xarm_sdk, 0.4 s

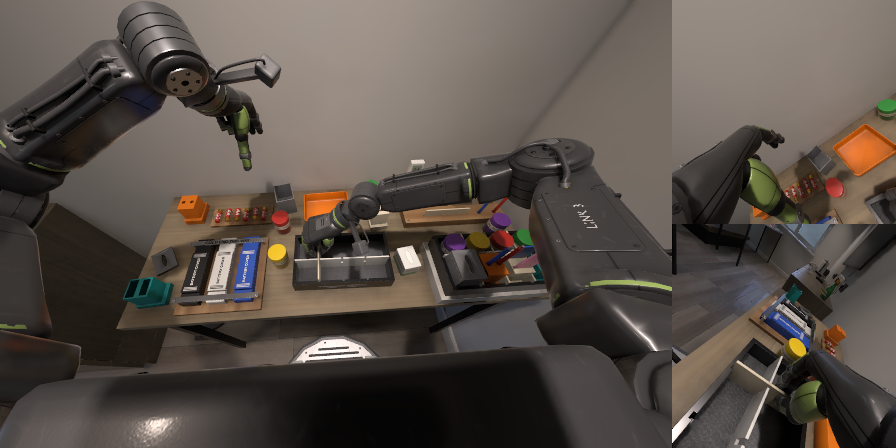R 386 27 60, -1 4 -100, 0 100 4, 0, tips 15 39 124, 24 53 125, 6 53 125, -10 43 56, -22 42 51. L 502 147 327, 0 0 -100, -100 0 0, 96, tips 15 12 123, 23 -106 124, 6 -106 125, -10 -40 67, -21 -39 59. Base. Head -3 56. Camera 95 -4 621, 56 -3 -83, -6 -100 0
right.set_servo_cartesian([386.0, 27.3, 60.3, 177.5, -0.4, -180.0])
right.set_gripper_position(0)
right.move_thumb(15.0, 39.4, 124.0)
right.move_index(23.7, 53.1, 124.9)
right.move_middle(6.2, 52.9, 125.1)
right.move_ring(-9.9, 43.2, 55.7)
right.move_little(-21.9, 41.7, 50.6)
left.set_servo_cartesian([502.0, 147.3, 326.6, 179.9, 0.0, -90.0])
left.set_gripper_position(850)
left.move_thumb(15.1, 12.3, 123.0)
left.move_index(23.2, -105.6, 124.3)
left.move_middle(6.1, -106.2, 125.3)
left.move_ring(-9.9, -39.7, 66.7)
left.move_little(-21.4, -38.7, 59.5)
base.move(0.0, 0.0, 0.0)
head.move(-3.4, 55.7)

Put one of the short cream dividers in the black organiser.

right.set_servo_cartesian([385.7, 27.7, 54.6, 177.4, -0.4, -180.0])
right.move_thumb(15.4, 45.0, 122.1)
right.move_index(23.1, 50.7, 123.8)
right.move_middle(5.6, 49.4, 124.2)
right.move_ring(-10.0, 42.6, 55.9)
right.move_little(-21.4, 41.3, 50.8)
left.set_servo_cartesian([502.0, 147.6, 326.4, 179.9, -0.1, -90.0])
left.move_thumb(15.1, 12.0, 123.1)
left.move_index(22.6, -105.7, 124.2)
left.move_middle(6.2, -106.2, 125.3)
left.move_ring(-9.8, -39.7, 66.9)
left.move_little(-20.9, -39.0, 59.4)
